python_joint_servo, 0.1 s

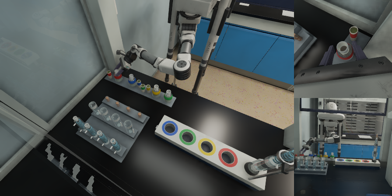R joints -23 87 101 131 147 67 -77, 628 -354 93, 55 -51 -66, -69 -73 -1, 52. Torso joints 653. Base. Camera 1169 265 862, -47 -32 -82, -51 86 -4
arm.servo_j([-0.406, 1.517, 1.764, 2.278, 2.564, 1.174, -1.349])
arm.gripper.move(0.052)
torso.move(0.653)
base.move(0.000, 0.000, 0.000)

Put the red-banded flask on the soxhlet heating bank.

arm.servo_j([-0.405, 1.516, 1.764, 2.278, 2.564, 1.175, -1.349])
arm.gripper.move(0.026)
